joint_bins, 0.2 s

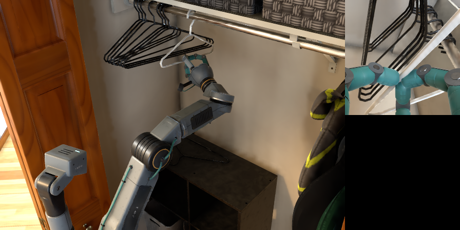R joints 95 28 60 81 89 -106, 237 -608 1532, 90 -33 29, -35 -12 93, 1, tips 0 -13 132, 6 4 132, -5 4 132. Torso joints 518. Camera -693 402 2158, 60 -59 -54, -72 -69 -5

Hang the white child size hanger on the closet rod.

128 135 120 130 131 120 0 128 128 128 128 128 128 128 128 128 128
